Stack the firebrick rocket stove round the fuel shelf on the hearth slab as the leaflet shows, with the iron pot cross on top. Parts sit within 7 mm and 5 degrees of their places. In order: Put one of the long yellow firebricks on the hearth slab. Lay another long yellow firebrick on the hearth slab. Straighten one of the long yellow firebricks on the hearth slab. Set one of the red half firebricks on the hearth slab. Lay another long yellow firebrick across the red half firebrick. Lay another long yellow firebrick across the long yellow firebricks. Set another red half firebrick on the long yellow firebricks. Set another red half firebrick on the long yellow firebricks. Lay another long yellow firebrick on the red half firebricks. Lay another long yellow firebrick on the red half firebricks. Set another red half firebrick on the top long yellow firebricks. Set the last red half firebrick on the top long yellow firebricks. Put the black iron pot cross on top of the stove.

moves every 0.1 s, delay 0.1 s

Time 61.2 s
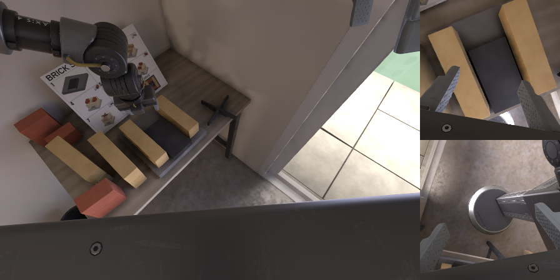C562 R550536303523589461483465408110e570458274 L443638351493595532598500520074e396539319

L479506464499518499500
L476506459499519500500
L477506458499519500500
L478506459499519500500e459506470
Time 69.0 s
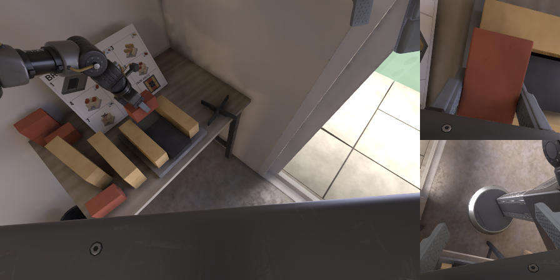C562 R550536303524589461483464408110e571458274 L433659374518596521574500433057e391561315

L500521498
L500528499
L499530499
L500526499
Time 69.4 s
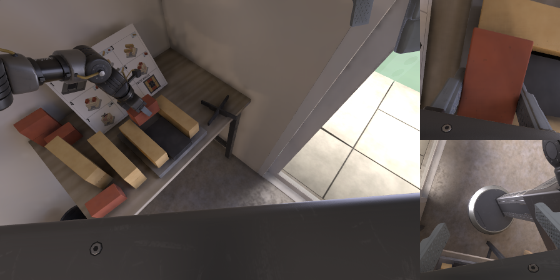C562 R550536303524589461483464408110e571458274 L433667374518596521574500433057e393567315

L500520499
L500515499
L501509499
L500507499500500500517
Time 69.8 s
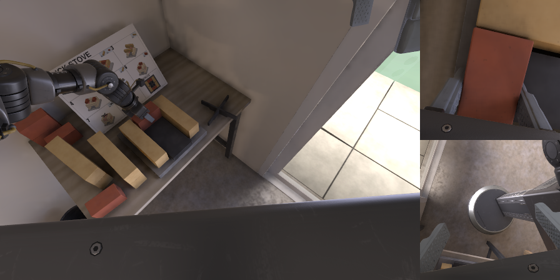C562 R550536303524589461483464408110e571458274 L433678374518596521574500433057e397575315

L500503499
hold
hold
L500500499
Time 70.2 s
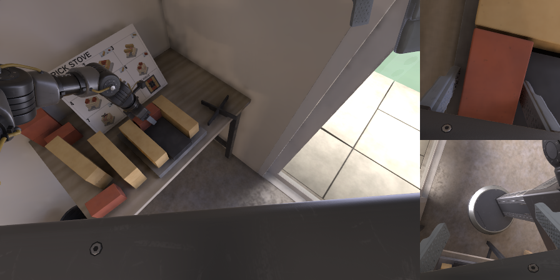C562 R550536303524589461483465408110e570458274 L433679374519596521574500433074e397575315

L500495500500499500500
L499486499
L496473495500496500500
L492463490500492500509
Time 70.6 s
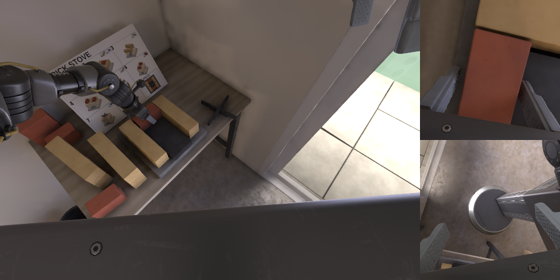C562 R550536303524589461483464408110e570458274 L433677374518596521575500434074e396574315

L487461485500487500500
L483465480500483500500
L480473478500481500500
L480480477500481499500e473487483
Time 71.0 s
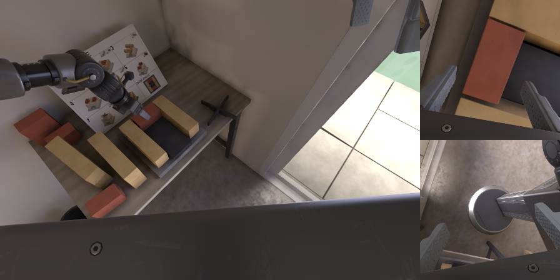C562 R550536303523589461483464408110e570458274 L428663369514596524585501447083e384565311

L480485477500480499500e476490483
L480487476500480500500e479492484
L481490477500480500500e480494484
L480491477500480500500
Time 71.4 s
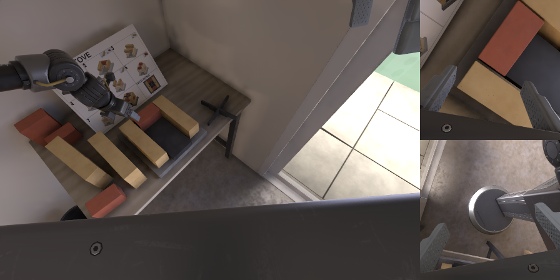C562 R550536303524589461483464408110e570458274 L419655358507596528597500475083e372560302

L480493477500481500500
L480493476500481500500
L480494476500480500500
L480494476500480500500
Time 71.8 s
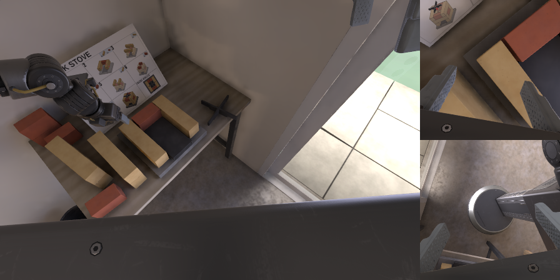C562 R550536303523589461483464408110e570458274 L412652350500596529600500499083e367559297

L480494476500480500500
L480493476500481501500
L480493476500481501500
L480494476500480500500
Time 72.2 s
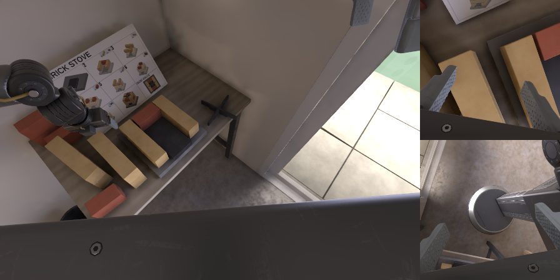C562 R550536303524589461483464408110e570458274 L403649339491595529596500529083e361557290

L480494476500480500500
L480494476501480501500
L481493476500481501500e494492492
L481494476500481500500e494487492
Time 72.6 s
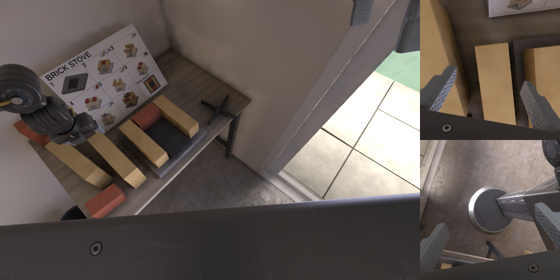C562 R550536303524589461483464408110e570458274 L396647331484595527586500552083e358556287

L480493475500480500500e494484492
L480494475500480501500e494485494
L483494478500483501500e496487495
L486495482500486501500e496490496
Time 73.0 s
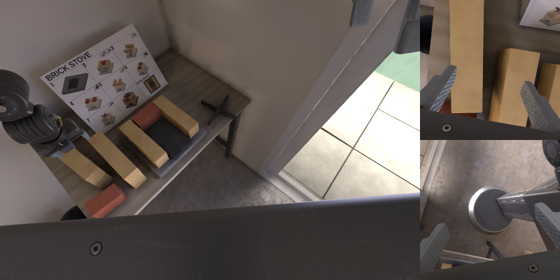C562 R550536303524589461483464408110e571458274 L387645320476595521566500575083e355550283

L490496487500489500500
L493498491499493500500
L497499496499497500500
hold
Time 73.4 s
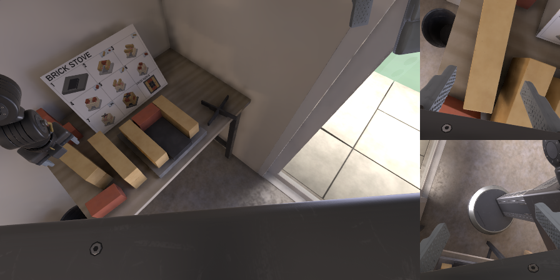C562 R550536303524589461483465408110e571458275 L383644315474595518556500583083e354548281

L500500500
hold
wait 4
L501500501
hold
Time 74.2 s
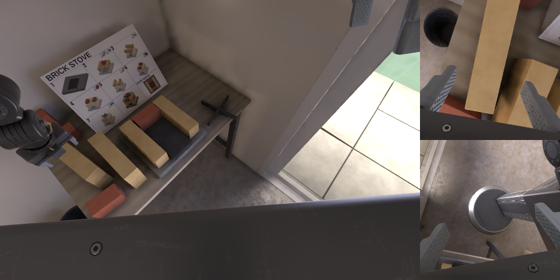C562 R550536303524589461483464408110e571458274 L383644315474595517556500583083e354548281

hold
L500500500
hold
L499503500
L497507501
L495515503
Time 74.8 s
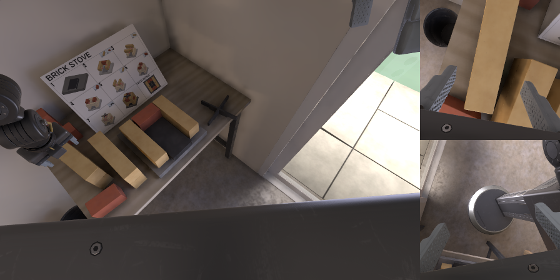C562 R550536303524589461483464408110e571458275 L383644315474595517556500583083e354549281

L491525506
L489534507
L487537508
L488536508
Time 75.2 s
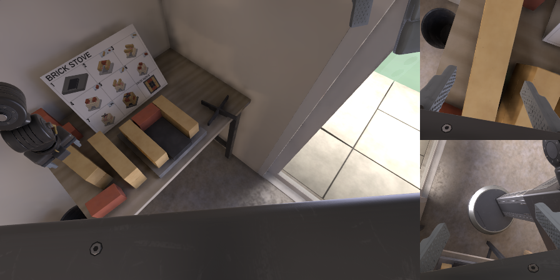C562 R550536303523589461483465408110e571458274 L380655317474595517556501583083e354556280

L490531507501500500500e503514502
L492526506
L493520505
L495515503
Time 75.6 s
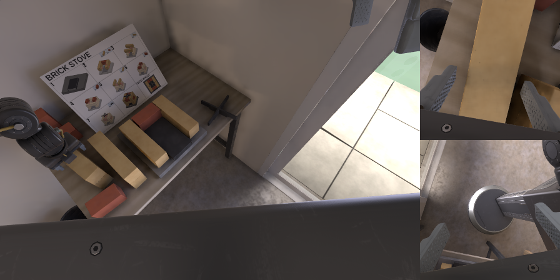C562 R550536303523589461483464408110e571458274 L376666320473595517555500583083e355560281

L497510502
L499505501500500500460
L500503500500500500460
L500501500500500500460
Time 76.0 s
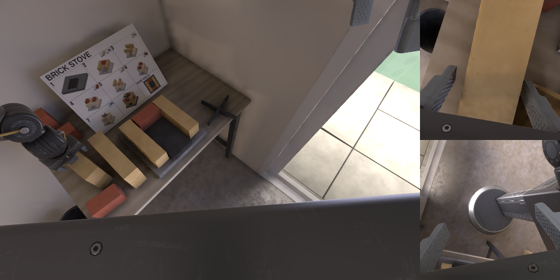C562 R550536303524589461483464408110e571458274 L374671321474595517555500583083e356562281

L500500500500500500460
L500499500500500500460
L500499500500500500490
L500499500500500500490
L500499500500500500490
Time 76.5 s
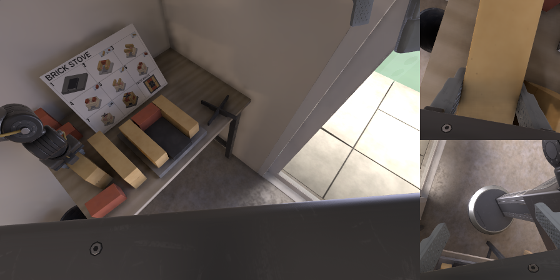C562 R550536303524589461483464408110e570458274 L375671321474595517555500583057e356563281

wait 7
L500493500
L500485500
L502470502500502500500
L507455505501504500500
L514441510501509501500
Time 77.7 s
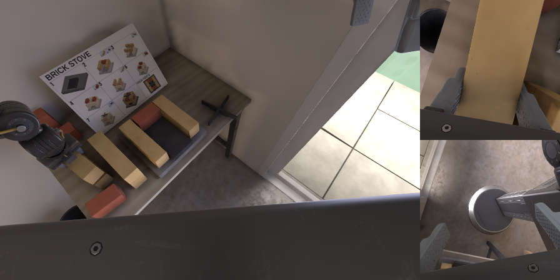C562 R550535303524589461483464408110e571458273 L375667320474595517556501583057e356560280

L520439515501514501500e498469502
L524448522501518500500e503471507
L525464523501520500500
L526475525501520500500
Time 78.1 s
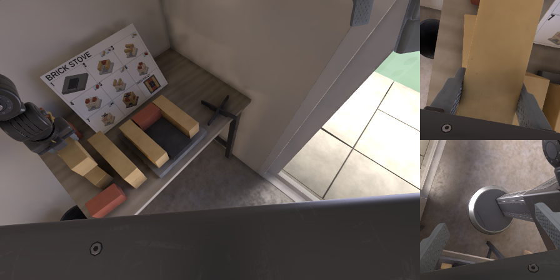C562 R550536303524589461483464408110e571458274 L380648326477595522570500572057e354550280

L526481524501520500500
L526485524501520500500
L526488522501521501500
L527491522501521501500
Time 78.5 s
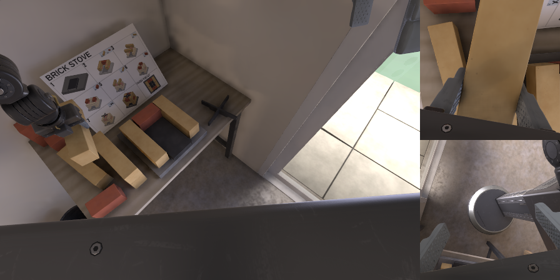C562 R550536303524589461483464408110e571458274 L391642337486595528589500546057e358547286

L527492522500520500500
L526494522500520500500
L526493522501520500500e511496515
L526493521501520500500e512495515
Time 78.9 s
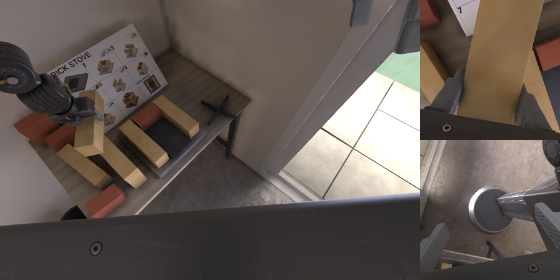C562 R550536303524589461483464408110e571458274 L400641345493595530598500521057e362548291

L526492521501520500500e512496514
L526493521501520500500e513497515
L526494521501520500500
L526494521501520500500
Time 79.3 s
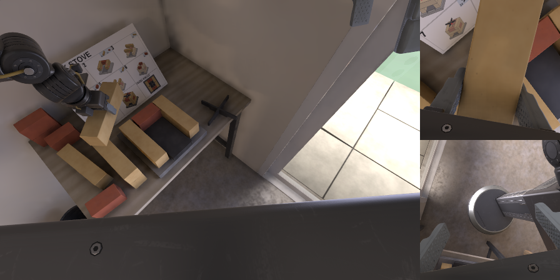C562 R550536303524589461483464408110e571458274 L411641356504595531599500489057e368547299

L526494521501520500500
L526496520501520500500
L526498520501520500500
L525501520501519500500
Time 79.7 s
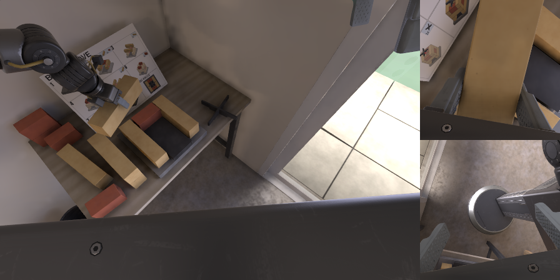C562 R550536303524589461483464408110e571458274 L421642365513595529592500460057e376548306

L524503520501519500500
L521509517500517500500
L517512513500514500500
L511513507501508500500
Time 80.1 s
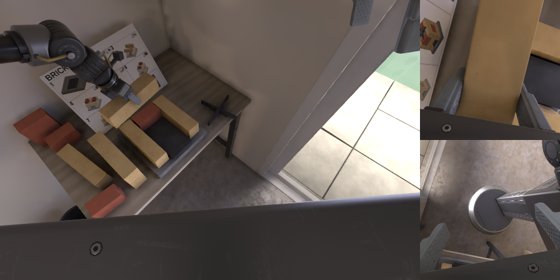C562 R550536303524589461483464408110e571458273 L430646372519595525580500440057e383550311

L505508502501503500500
L501502499
L499496498500500500500
L500493498
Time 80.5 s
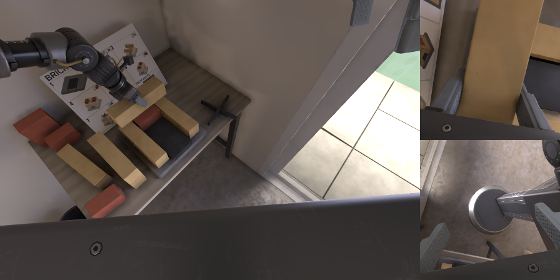C562 R550536303524589461483464408110e571458273 L433652375521595524575500434057e387555313

hold
hold
hold
hold
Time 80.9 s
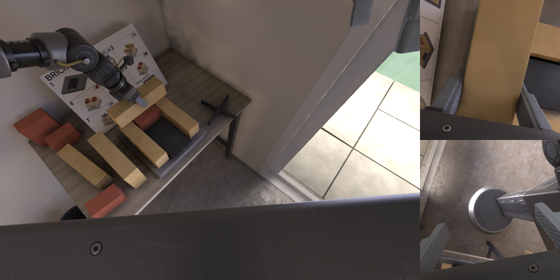C562 R550536303524589461483464408110e571458273 L433652374521595523575500434057e387555313

L501493497
hold
hold
hold
L500498498
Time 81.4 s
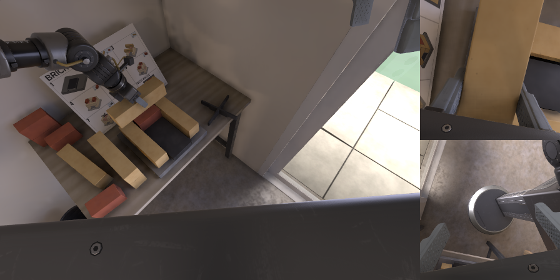C562 R550536303524589461483464408110e571458274 L433652374521595523575500434057e387555313

L500505498
L500512498
L500516499
L500514499
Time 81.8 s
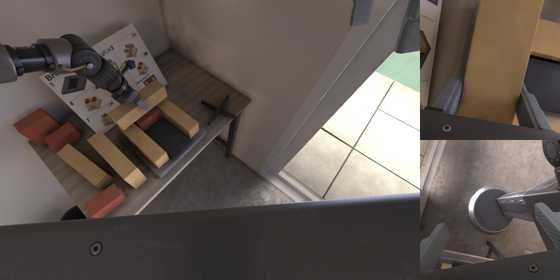C562 R550536303524589461483464408110e571458274 L433658374521595523575499434057e389559314

L500511498
L500504498
L501505498501500501517
hold
